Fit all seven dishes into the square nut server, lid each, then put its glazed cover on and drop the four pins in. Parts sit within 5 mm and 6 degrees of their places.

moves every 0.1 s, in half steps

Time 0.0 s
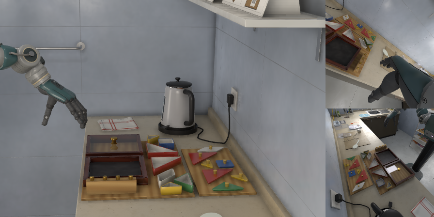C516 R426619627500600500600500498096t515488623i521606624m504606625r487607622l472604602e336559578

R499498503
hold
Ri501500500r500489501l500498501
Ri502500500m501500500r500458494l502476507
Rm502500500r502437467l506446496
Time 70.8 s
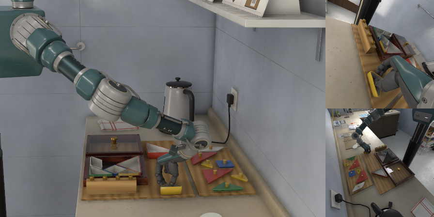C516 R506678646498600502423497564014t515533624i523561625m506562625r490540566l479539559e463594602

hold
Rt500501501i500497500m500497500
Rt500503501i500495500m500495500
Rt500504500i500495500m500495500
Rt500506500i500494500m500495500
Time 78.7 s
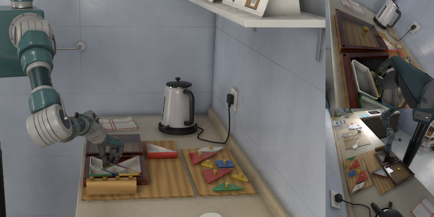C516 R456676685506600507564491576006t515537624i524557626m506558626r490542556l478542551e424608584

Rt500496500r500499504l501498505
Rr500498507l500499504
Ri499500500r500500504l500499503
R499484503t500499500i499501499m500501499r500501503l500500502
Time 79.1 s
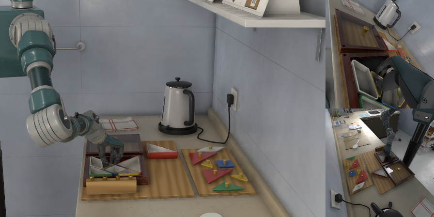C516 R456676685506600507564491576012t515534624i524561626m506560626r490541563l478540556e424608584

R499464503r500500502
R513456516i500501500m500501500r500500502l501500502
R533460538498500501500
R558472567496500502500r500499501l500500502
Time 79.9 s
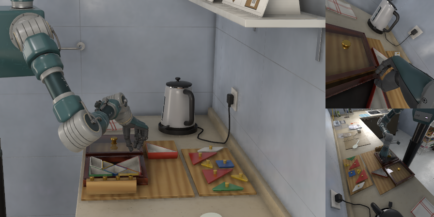C516 R478667709503600504564495577014t515533624i524562625m506562625r490541566l478540559e441618605

R591504598496500502500
R588508596496500502500
R584510591496500502500
R570510573
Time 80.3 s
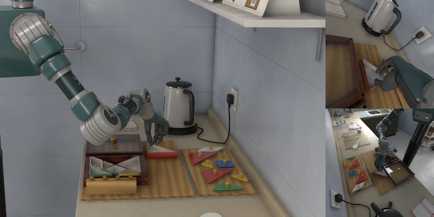C516 R496669728501600501564499577014t515533624i524562625m506562625r490541566l478540559e454621628

R548512553500500500500
R528512531500500500500
R513514516
R505510507
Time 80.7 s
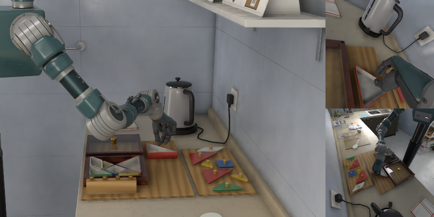C516 R502671734500600501564500577014t515533624i524562625m506562625r490541566l478540559e457621637

hold
hold
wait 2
R498512501
R498524501
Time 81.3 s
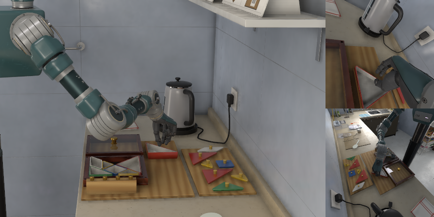C516 R503672734500600501564499577014t515533624i524562625m506562625r490541566l478540559e457621638

R497528499
R497522499502500499500
hold
R498504501
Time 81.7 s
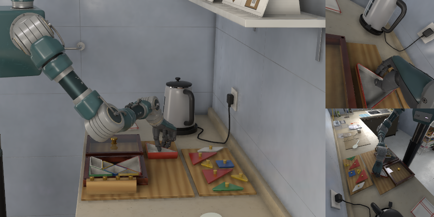C516 R502677734500600502564499577014t515533624i524562625m506562625r490541566l478540559e455622638

hold
Rt500504500i500495500m500495500
hold
Rt500504500i500494500m500495500
Rt500504500i500494500m500495500
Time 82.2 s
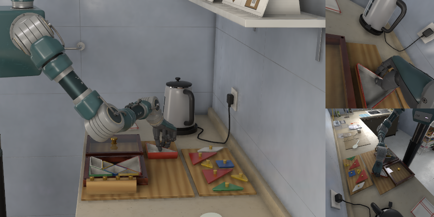C516 R503677734500600502564498577005t515536624i524557626m506557625r490541566l478540559e455622638

Rt500504500i500494500m500495500
Rt500504500i500496500m500495500
R498494501t501507498i499495498m500496498
R497484499t503524489i496487494m499489493r500500498l501500498
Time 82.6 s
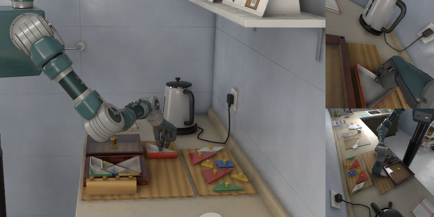C516 R503677734500600502564499577000t515538625i524553626m506553626r490541566l478540559e455622638

R498472501t505538477i495480489m498483488r500500497
R498462501t506541474i494479488m499481487r500500497l501500497e516486496
R496460502t506541474i495477488m498481488r500500497
R496462502t506540475r500500497l501500498
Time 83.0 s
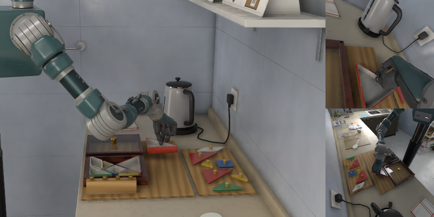C516 R503670734501600502564498577000t515540624i524552625m506552624r490540562l479540556e457620637

R496472502i494478489r500500497l500500498
R498486501r500500497l500500498
hold
Rr500501498l500501498
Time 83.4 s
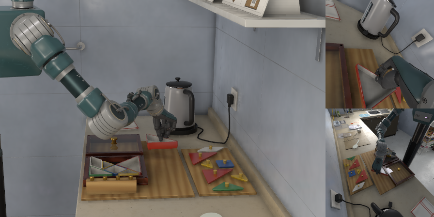C516 R503667734500600502564498577000t515541624i523552626m507552624r490540558l479540553e458619636

hold
R490492498498496501500
R478482488498490501500r499501498l500501499
R459476474500480500500
R437482459501470502500
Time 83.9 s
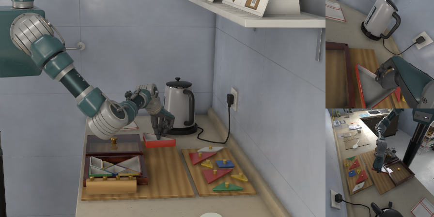C516 R499664731500600501558499581000t515541624i523552626m507552624r490542556l478541551e458618632

R417488446501458502500r500502499
R400492438499450503500
R386498431499444503500
R383500428499442503500
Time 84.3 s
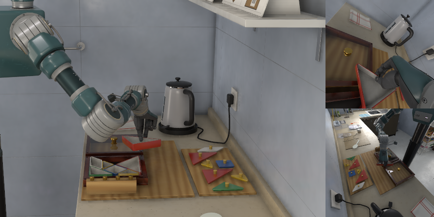C516 R480663719499600501529499596000t515541624i523552626m507552624r490543556l478542551e456614615

R392504433499446503500
R410506445499454503500
R433508459499466503500
R454508474499476503500
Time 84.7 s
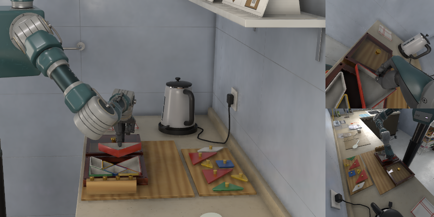C516 R462664707498600500497500600000t515541624i523552626m507552624r490543556l478542551e453607603

R472510486499486503500
R485510495
R493508499
hold
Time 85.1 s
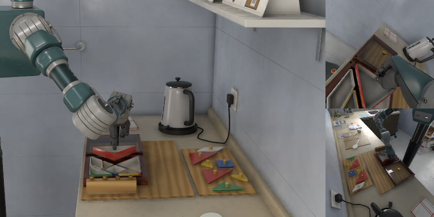C516 R458666705497600500491500600000t515541624i523552626m507552624r490543556l478542551e452607601

hold
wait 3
R500500500500498500500
R500502500e507492497
R500504500501498502500
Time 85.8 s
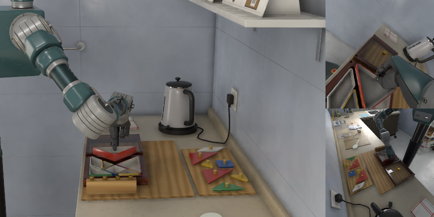C516 R458666704497600500490500600000t515541624i523552626m507552624r490543556l478542551e453606601

R498508501
R496510502500498500500
R496512502
R496512502
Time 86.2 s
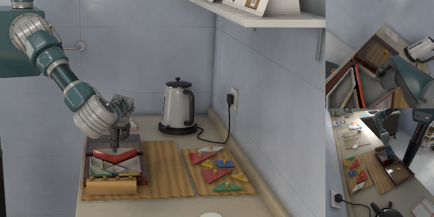C516 R458668704497600500489499599000t515541624i523552626m507552624r490543556l478542551e453607601

R498512501
R496510502
R496510502
R496510502
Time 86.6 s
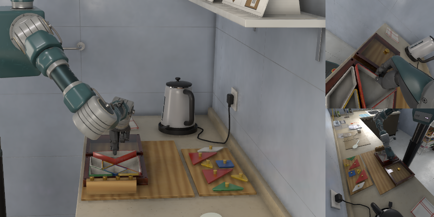C516 R458671704496600500489499599000t515541624i523552626m507552624r490543556l478542551e452607602

R498512501
R498512501
R498512501
R498510501m498482489
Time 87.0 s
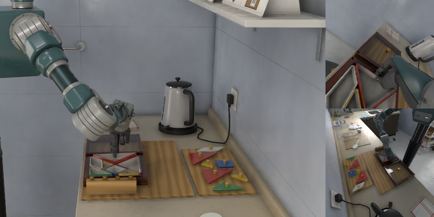C516 R458673704497600501489499599000t515540624i523552626m507552624r490543556l478542551e452608602

R498498501
hold
hold
hold
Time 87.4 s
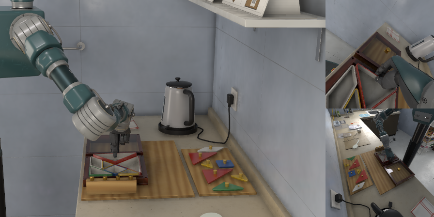C516 R458673704497600500489499599000t515540624i523552626m506552624r490543556l478542551e452608602

hold
hold
R496500502t503528486i497485493m499488494
Rt501507498i499496499m500497499
Rt500499500i499501500m501500500
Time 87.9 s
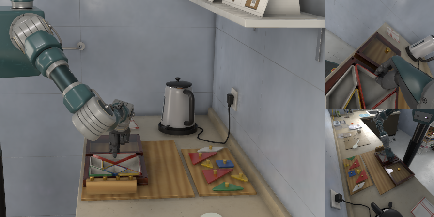C516 R458673704497600500489499599000t515538624i525552626m505552625r490543556l478542551e452608602

Ri497502500m501502500
Rt500500499i499502500m500503500
Rt500499499i500503500m500503500
Rt500496500i500507500m500507501r500499502l500499502
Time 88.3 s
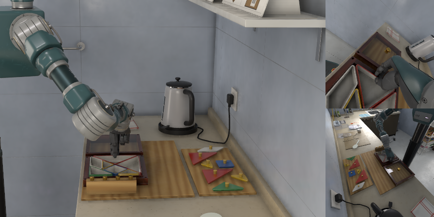C516 R458673704497600500489499599003t515537624i523555626m506555624r490543556l478542551e452608602

Rm500508501r500496504l500498504
Rm500505501r500499505l500499503
Rr500499503l501498503
Rr500501504l501498503
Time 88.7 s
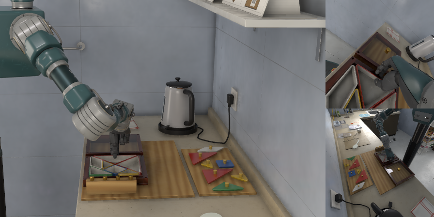C516 R458673704497600500489499599013t515533624i523561626m506561626r490541561l478539556e452608602

Rl501499503
Rr500500503
Rr500500502l501500501
Rl500500501
R498494501t500496500i501504499m501503499r500499501
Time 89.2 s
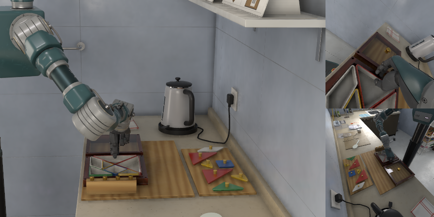C516 R458673704497600500489499599013t515533624i523561626m506561625r490541565l479538559e452608602

R503478501500502500500t500494500i501506499m501506499r500499501l500501501
R515464505500508500500i500505500m500505500r500499501
R543470510500522500500
R574482517499536498500
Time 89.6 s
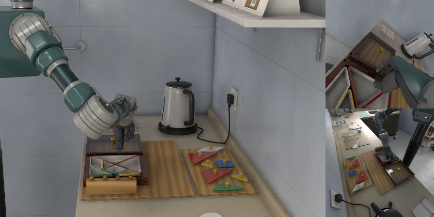C516 R464667706496600501499499600024t515527624i523567626m506567625r490540566l479539560e453607602

R603492522499550498500
R620494528499558498500
R626498527499560498500
R627502529498562496500
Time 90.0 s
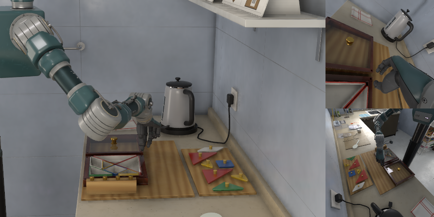C516 R489667711497600501538500593025t515527624i523567626m506567625r490540566l479539560e455611609

R626506527498562496500
R626506527498562496500
R626506527498562496500
R625508528498562496500
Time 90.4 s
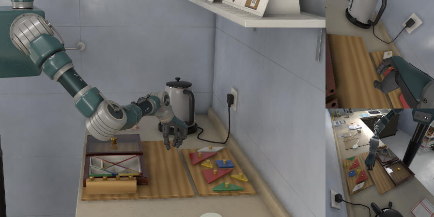C516 R512668716498600501570500572025t515527624i523567626m506567625r490540566l479539560e458616624

R622510527498560496500
R612510525498554496500e528494599
R587510520498542496500
R557510513498528496500
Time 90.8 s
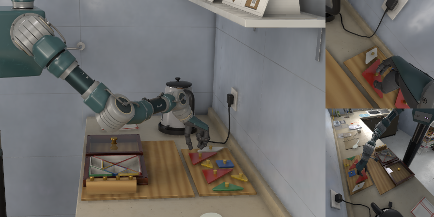C516 R536671721499600501592500539025t515527624i523567626m506567625r490540566l479539560e463616643

R529512507499516498500
R512510504499508498500
R503506503499504498500
R499502503
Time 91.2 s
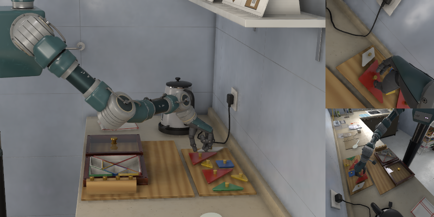C516 R539673721499600501594500534025t515527624i523567626m506567625r490540566l479539560e464615648

hold
hold
hold
R498510501
R498520501
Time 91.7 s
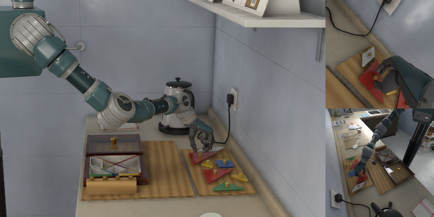C516 R539674721500600501594500534025t515527624i523567626m506567625r490540566l479539560e463616649

R498526501498498501500
R498520501
R497510503499498498500
R496502502
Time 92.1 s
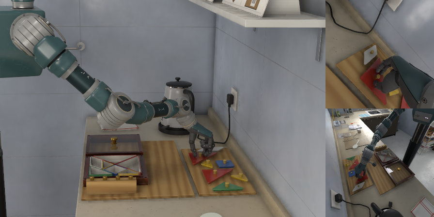C516 R539678722500600500594500535025t515527624i523566626m506567625r490540566l479539560e463616650

hold
Rt500503500i500497500m500497500
Rt500505500i500495500m500495500
Ri500494500m500495500
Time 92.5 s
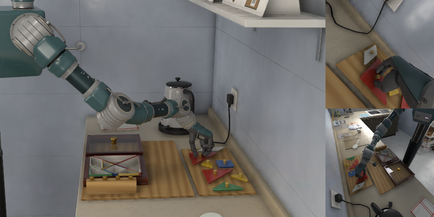C516 R539678721500600500594500535018t515531624i523563626m506563625r490540566l479539560e463616650

Rt500504500i500494500m500495500
Rt500504500i500494500m500495500
Ri500494500m500495500
Rt500504500i500494499m500495500
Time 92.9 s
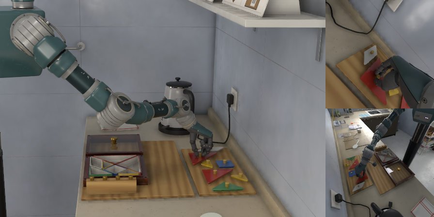C516 R539678721500600500594500535008t515534624i524557626m506557626r490540566l479539560e463616650

Rt500499500i500499499m500495500
Rt500503499i499497499m500499499
Rt500508497i499495498m500498498r500500498l500500498
Rt501510497r500500497l501500497
R498486501t501508498r500500497
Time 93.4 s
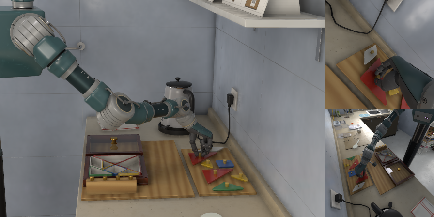C516 R539678721500600500594500535006t515535624i524556625m506556625r490540564l479539558e463616650

R498470501r500500497l501501497
R498458501i499495499r500500497
R498458501t501508498m500497499r500500497l500500498
R498472501t501509497i498494498m500496498r500500497l500500498
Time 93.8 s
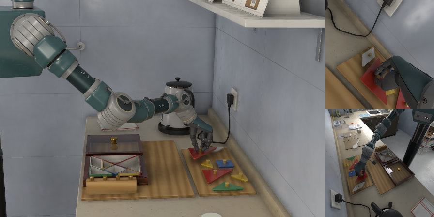C516 R539671721500600500594500535006t515535624i524556626m506556625r490540560l479540555e464615648

Rt501510497i498493498l500500498
R496498502t501511497r500501498l500501498
Ri499493497l500501498
R494496500r500501498
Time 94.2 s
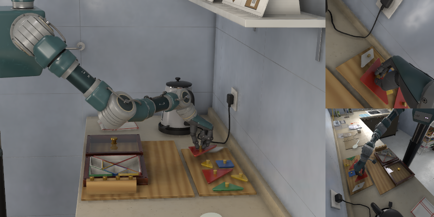C516 R539670721500600500594500535006t515535624i524555626m506556625r490541558l478541552e464615648

R482490493500496500500r499501499l500501499
R467484483499490498500
R448482470499484498500t502511496i498494498r500502499
R432484461499478498500e483506418
